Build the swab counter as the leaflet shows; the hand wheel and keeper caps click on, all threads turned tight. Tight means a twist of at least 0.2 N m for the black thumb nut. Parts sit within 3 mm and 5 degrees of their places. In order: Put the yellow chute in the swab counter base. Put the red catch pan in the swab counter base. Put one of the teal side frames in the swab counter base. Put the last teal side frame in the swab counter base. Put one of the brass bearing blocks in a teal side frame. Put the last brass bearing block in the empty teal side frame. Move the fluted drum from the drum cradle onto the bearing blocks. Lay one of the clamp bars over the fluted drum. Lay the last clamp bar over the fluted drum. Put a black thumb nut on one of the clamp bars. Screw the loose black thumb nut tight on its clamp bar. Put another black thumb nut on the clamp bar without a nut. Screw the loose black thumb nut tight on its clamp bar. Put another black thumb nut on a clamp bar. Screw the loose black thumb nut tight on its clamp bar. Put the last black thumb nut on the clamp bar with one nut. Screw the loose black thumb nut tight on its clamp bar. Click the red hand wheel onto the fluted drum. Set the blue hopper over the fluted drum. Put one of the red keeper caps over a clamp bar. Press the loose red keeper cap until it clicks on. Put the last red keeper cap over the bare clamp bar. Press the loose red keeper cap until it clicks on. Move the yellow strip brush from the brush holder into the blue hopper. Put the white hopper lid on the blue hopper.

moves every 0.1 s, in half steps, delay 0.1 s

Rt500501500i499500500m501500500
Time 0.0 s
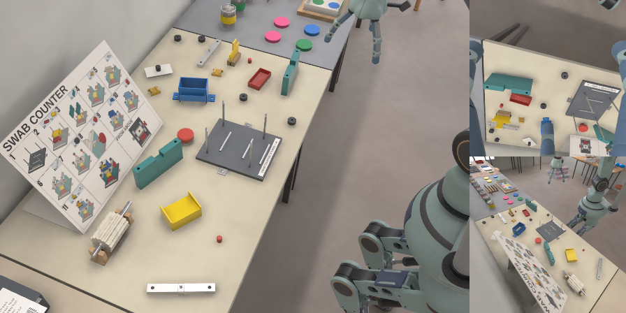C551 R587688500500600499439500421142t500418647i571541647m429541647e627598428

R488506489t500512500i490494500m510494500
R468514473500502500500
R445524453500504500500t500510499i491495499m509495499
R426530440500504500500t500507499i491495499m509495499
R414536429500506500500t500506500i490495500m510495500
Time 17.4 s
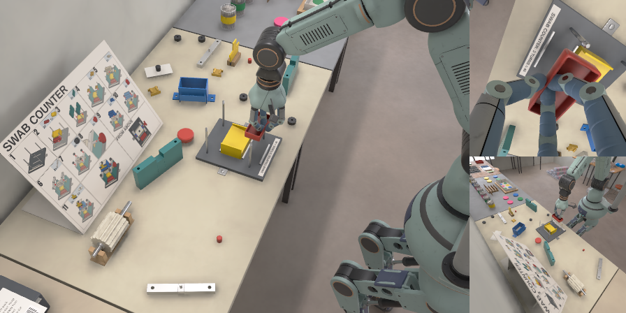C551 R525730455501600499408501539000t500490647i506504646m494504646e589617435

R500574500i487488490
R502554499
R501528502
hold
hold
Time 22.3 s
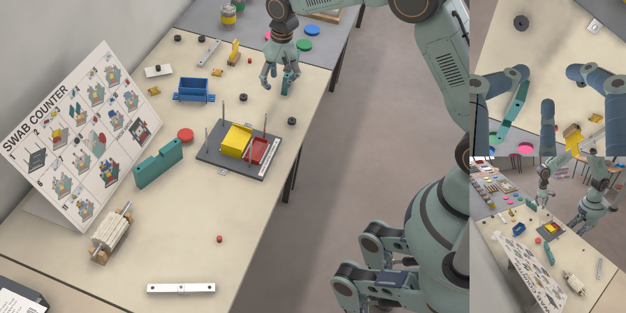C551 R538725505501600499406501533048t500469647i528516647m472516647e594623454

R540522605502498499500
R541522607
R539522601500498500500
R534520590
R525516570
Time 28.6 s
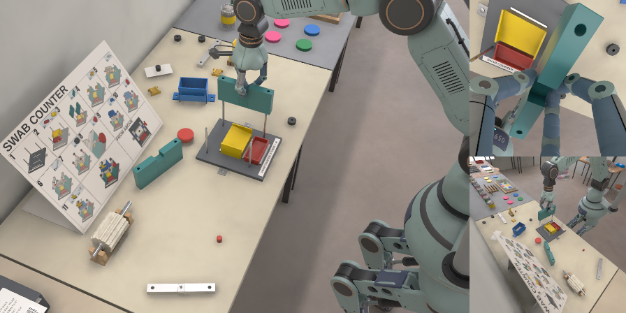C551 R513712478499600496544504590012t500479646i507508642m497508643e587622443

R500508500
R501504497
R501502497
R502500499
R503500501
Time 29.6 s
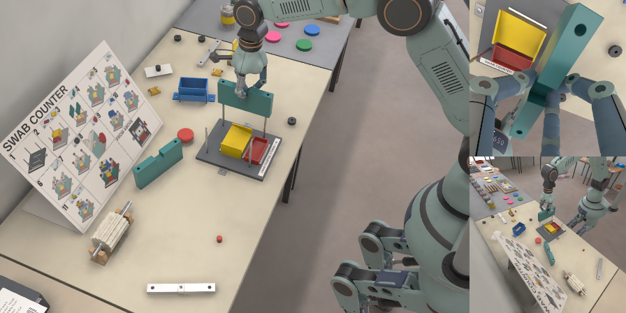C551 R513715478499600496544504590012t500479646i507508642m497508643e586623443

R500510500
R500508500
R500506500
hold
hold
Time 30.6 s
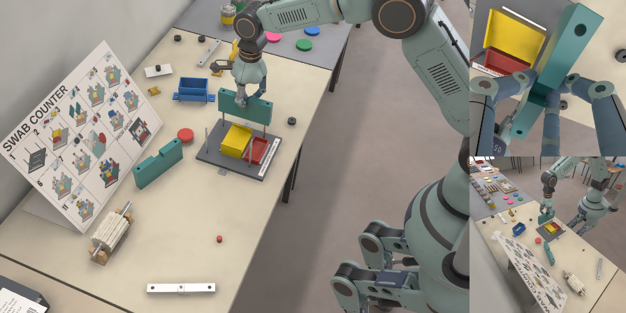C551 R513727478499600496544504590012t500479646i507508642m497508643e583626445

R500562500
R500550500
R500532500
R500518500
R500510500
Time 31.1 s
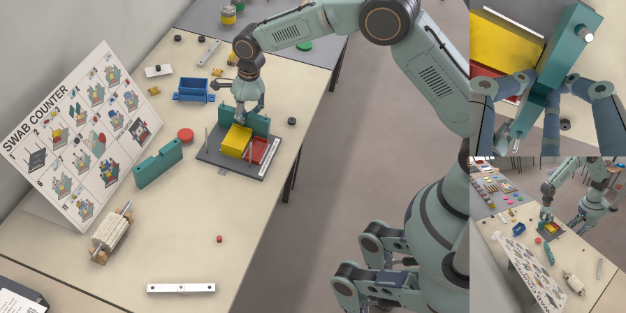C551 R513739478499600496544504590012t500479646i507508642m497508643e580631447

R500506500
hold
hold
R502500499t500517492i486490490m514488488
Rt500499500i499500500m501500500
R499498498t500498500i502501500m498501500
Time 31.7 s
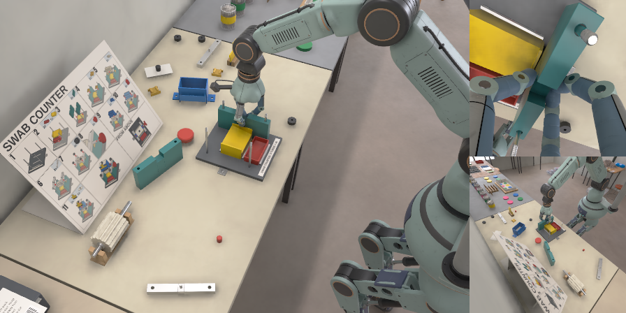C551 R513740478498600496544504590013t500478646i508508642m496509643e580631447

R499494498t500496500i503502500m497502500
R500474500t500491499i510505501m485507501
R502450499t500488500i514506503m479508502
R501426491t500494500i514505503m481505502
R501414479t500500501i510503503m489502502
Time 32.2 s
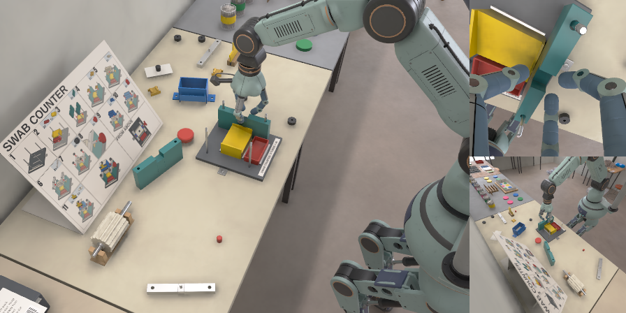C551 R513729477498600496544504590042t500466646i521514645m478516645e583627445

R505416463t500502500m495500501
R507426449i503501501
R507448451i502500500
R507468464
R504484480i501500500
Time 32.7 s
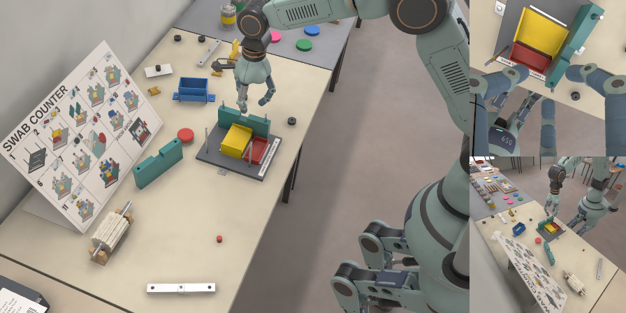C551 R515712466498600496544504590047t500468646i527516646m473516646e590617437

R502496493
hold
hold
hold
B506502503
B516506509
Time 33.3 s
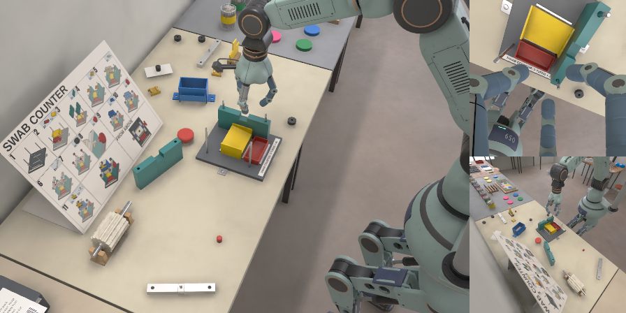C551 R515712465499600496544504590047t500468646i527516646m473516646e590617437

B528510516
B539514522
B547517526
B554520530
B558521532
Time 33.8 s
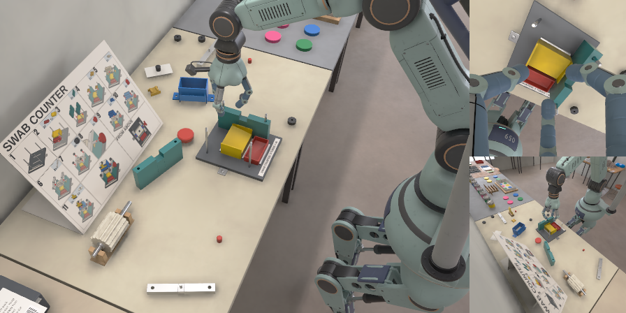C551 R492712462499600496537504593047t500468646i527516646m473516646e566617439

B560522533
B559522534
B556521532
B551519529
B545517526
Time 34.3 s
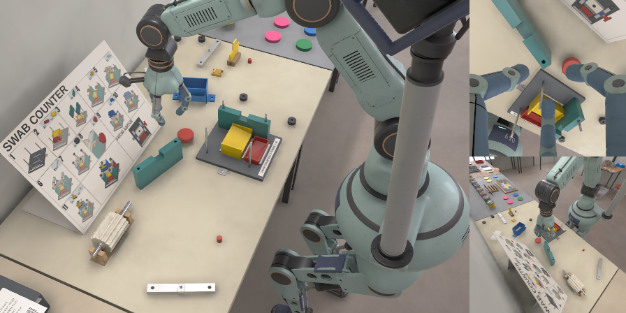C551 R454712452500600496525504597047t500468646i527516646m473516646e531617439

B535513520
B526509514
B515505509
hold
hold
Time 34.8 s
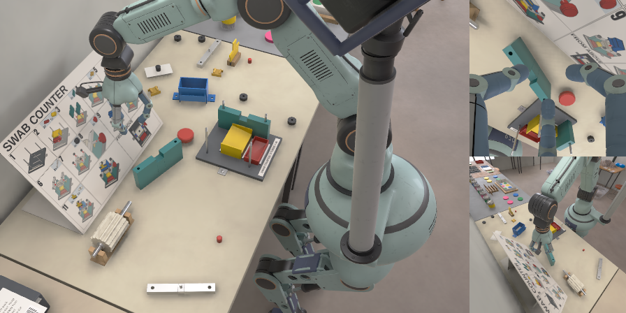C551 R437712446500600496519504598047t500468646i527516646m473516646e517617438

hold
hold
hold
hold
hold
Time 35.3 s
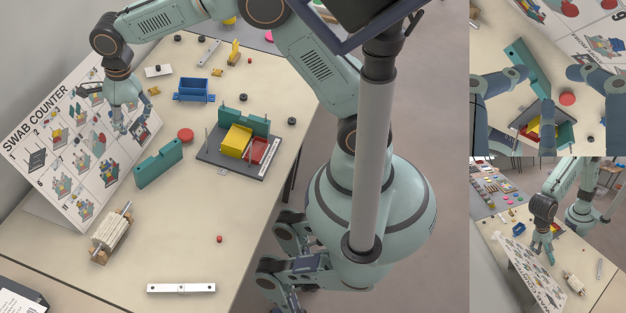C551 R438712446500600496520504598047t500468646i527516646m473516646e518617438

R515516495500480500500
R529534491503456501500
R537544486503432501500
R541548483504418501500
R541554484504412501500
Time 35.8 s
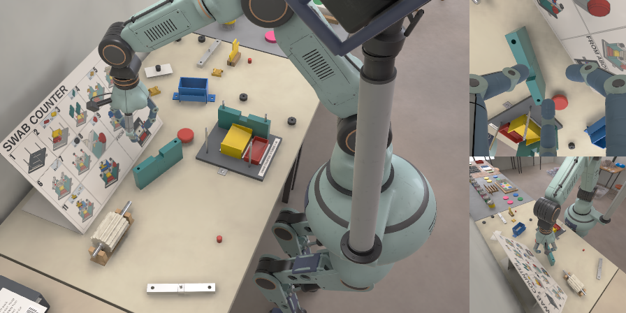C551 R444720444500600497481503598047t500468646i527516646m473516646e520615437

R537554486503416501500
R530548490502432499500
R522538495502452499500
R510522497502476499500
hold
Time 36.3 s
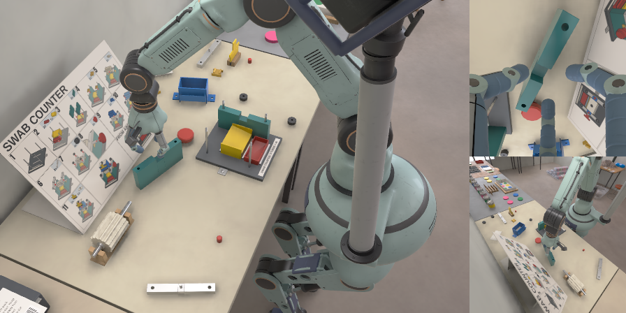C551 R452732441501600500427501569047t500468646i527516646m473516646e519615436

R500500500
hold
hold
R503506501498500501500
R505514503
R505528503
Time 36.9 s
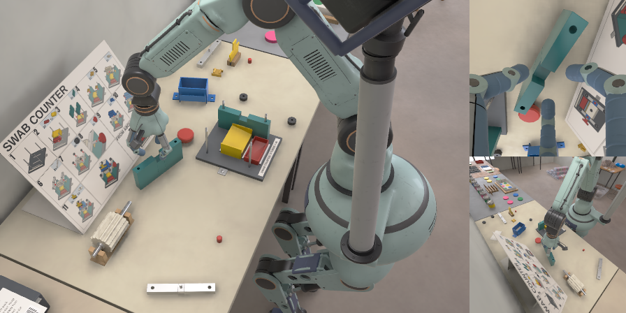C551 R453733441501600500427501568047t500468646i527516646m473516646e519615436

R503540501
R500538500
R498528501
R500514500
hold
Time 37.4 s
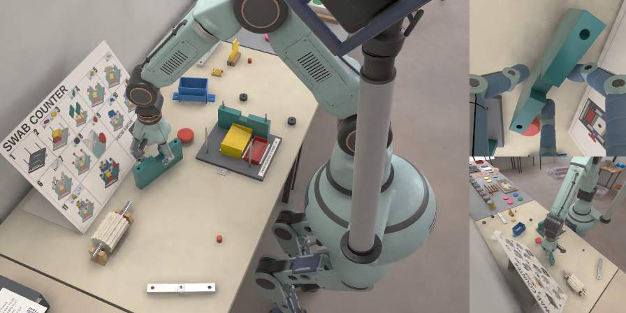C551 R453742442501600499427501568047t500468646i527516646m473516646e515619437

hold
hold
Rt500504500i496498500m503497500
hold
Rt500504500i496498500m504498500
Rt500504500i496498500m504498500
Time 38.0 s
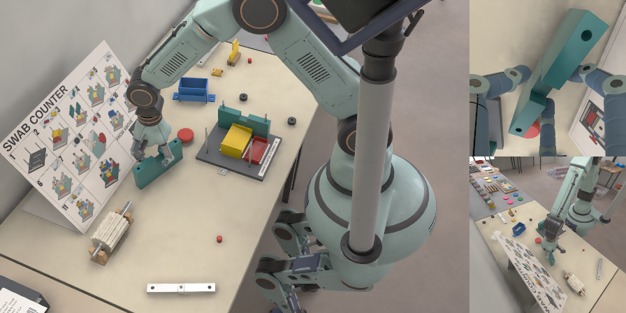C551 R453742442501600499427501568041t500471646i524514646m475514646e515619437

Rt500504500i496498500m504498500
Rt500504500i496498500m504498500
Rt500504500i496497500m504498500
Rt500504500i496497500m504497500
Rt500504500i496497500m504497500
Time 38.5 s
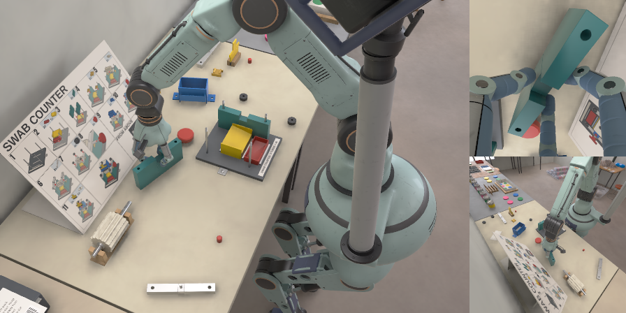C551 R453742442501600499427501568030t500477646i519512647m480512647e515619437

Rt500499500i501500500m504497500
Rm505497500
Rm505496500
Rm505496500
Rm506496499
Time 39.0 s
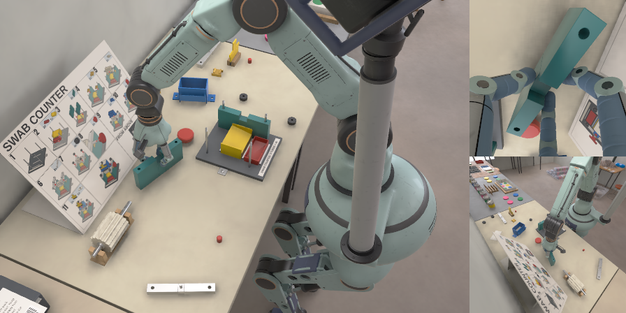C551 R453742442501600499427501568027t500476647i519511647m485510648e515619437

Rm506495499
Rt500506498i493496497m508494495
Rt500518492i478488488m521486485
Rt500529484i468481476m531480472
R500490500500502500500t500532481i472482477m530478471
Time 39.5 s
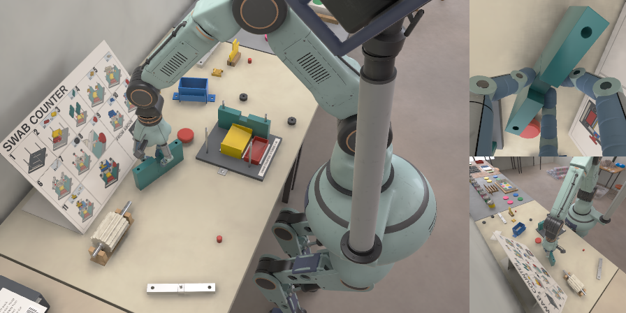C551 R453742442501600499427501568013t500477646i509508642m495507644e515619437

R502470499500506500500t500533481i476483479m524478476
R518446496500518500500t500532481m527479472
R541428495498534501500t500531482
R562422497498550501500
R578426500498560501500t500530482
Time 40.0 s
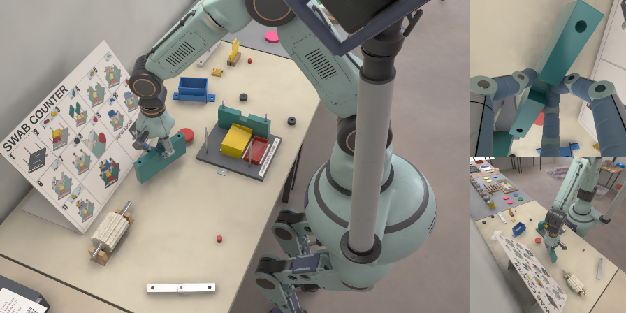C551 R459730441500600499441501581011t500478646i507508642m497508643e528609436

R586434506497564499500
R588438511497568499500
R592444516497570499500
R593452522497568497500
R593462527499562496500
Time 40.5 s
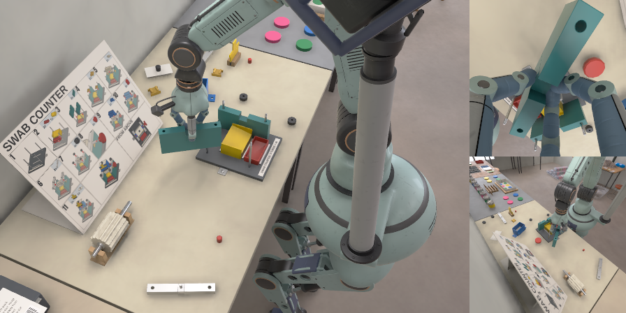C551 R483713444498600497500503600011t500478646i507508642m497508643e555597433

R588478530499552496500
R573494529499540498500
R550510524499526498500
R526512517499514498500
R509506508
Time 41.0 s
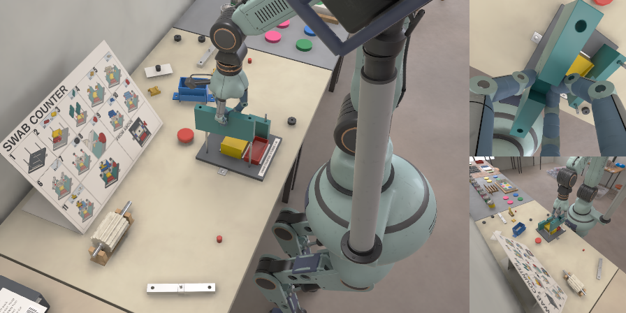C551 R502711451499600497538504593011t500478646i507508642m497508643e568595430

hold
hold
hold
R503498501501508502500
R504498501501514504500
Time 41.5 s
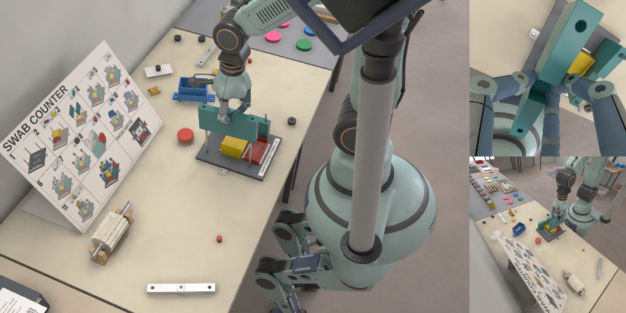C551 R502711451499600497539503592011t500478646i507508642m497508643e568595430

hold
hold
hold
R500502500
R500506500
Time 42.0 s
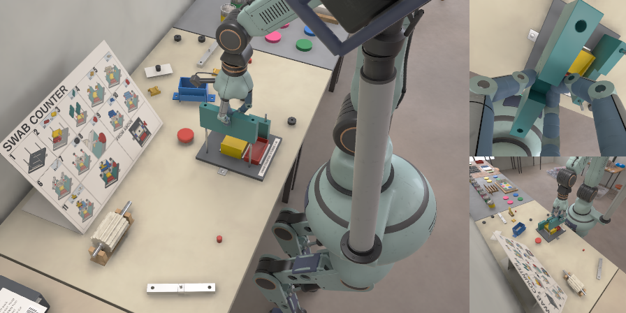C551 R503711451497600497544504590011t500478646i507508642m497508643e569595429

R500508500
R498510501
R498508501
R499504498
R501502497
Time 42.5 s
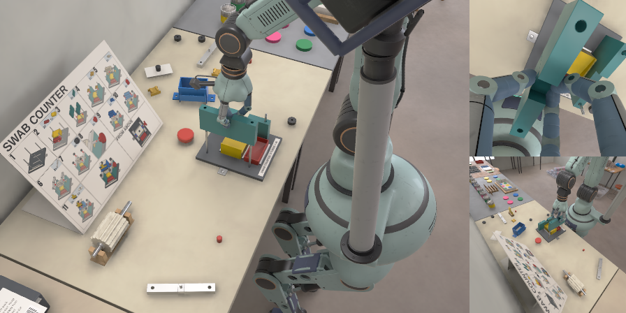C551 R502714451497600497544504590011t500478646i507508642m497508643e567595430

hold
R503500501
R501500502
R500502500
R500506500
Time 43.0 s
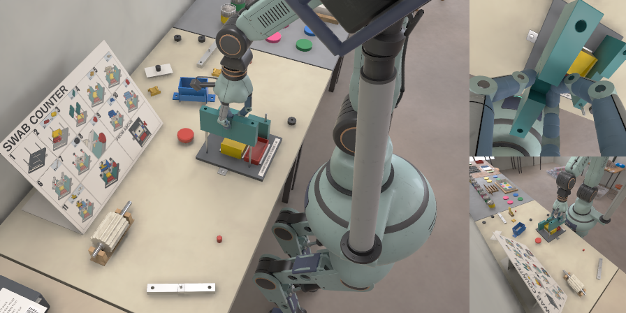C551 R503714451497600497544504590011t500478646i507508642m497508643e566595430

R500508500
R500510500
R500510500
R500508500
R500506500
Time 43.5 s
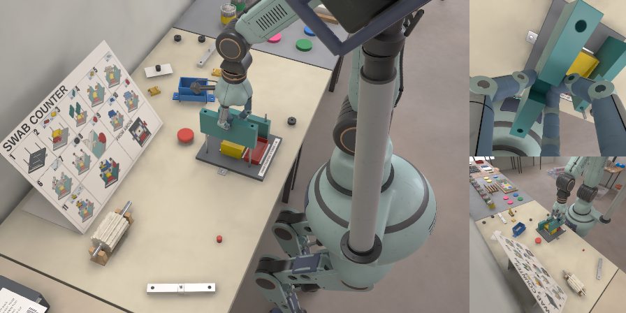C551 R503717451497600497544504590011t500478646i507508642m497508643e564595431

R500504500
hold
hold
R500520500
R500544500
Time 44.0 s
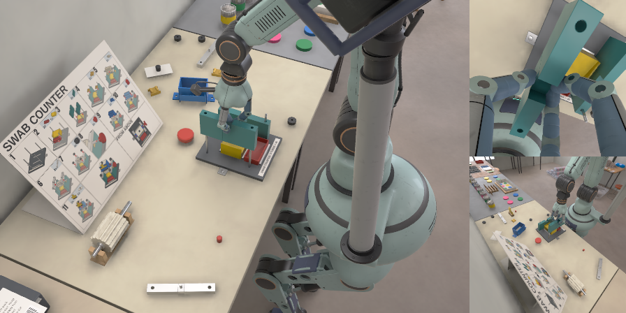C551 R503718451497600497544504590011t500478646i507508642m497508643e562596432

R500562500
R500566500
R500560500
R502548499
R500532500
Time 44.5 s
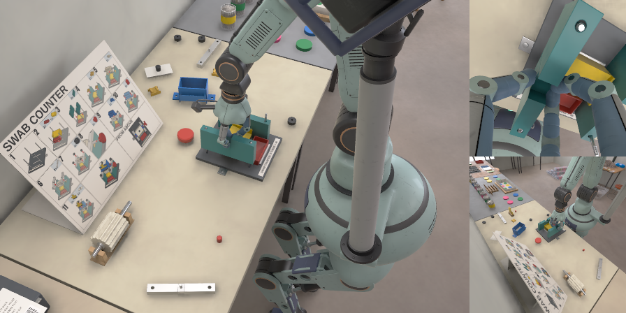C551 R503735451498600497544503590011t500478646i507508642m497508643e548600437

R500518500
R502510499
R502504499
hold
hold
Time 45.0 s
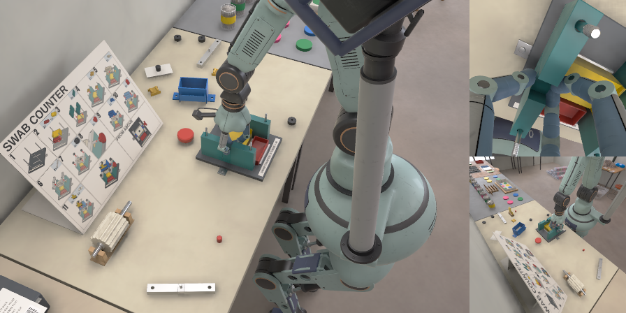C551 R503739451497600497544504590012t500478646i507508642m497508644e545601438

R500502500t500516493i487490491m515488488
Rt500499500i499500500m501500500
Rt500498500i502501500m498501500
Rt500496500i503502500m497502500
Rt500491500i510505502m486506501
Rt500490500i512505503m480507502
Rt500495500i512504503m482505502
Rt500502500i509503502m489502501
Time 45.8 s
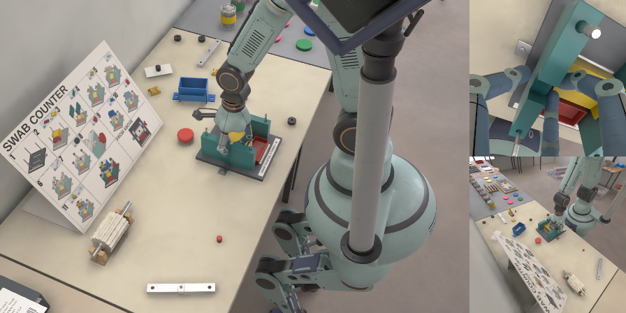C551 R503739451497600497544504590036t500467646i518513644m482514645e545601438

R500492500m493501502
R500476500i503501501m495500501
R500464500i502500501m498500501
R500460500
R500466500m501500500
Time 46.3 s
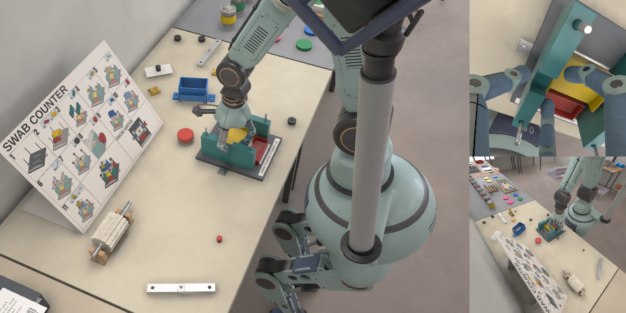C551 R503734451497600497544504590044t500470646i525515646m473515647e551599436

R500484500
hold
hold
hold
Rt500497502i502501501m498501501
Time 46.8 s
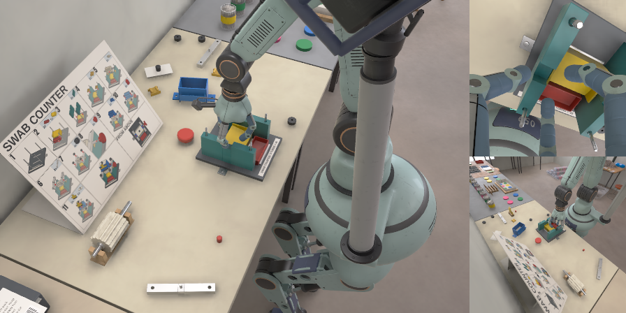C551 R503731451497600497544504590044t500470646i526515647m474515647e553598435

Rt500485505i513508504m487507504
Rt500467504i529517504m471517504
Rt500459500i538522500m462522500
Rt500465496i533519496m468519496
Rt500479495
hold
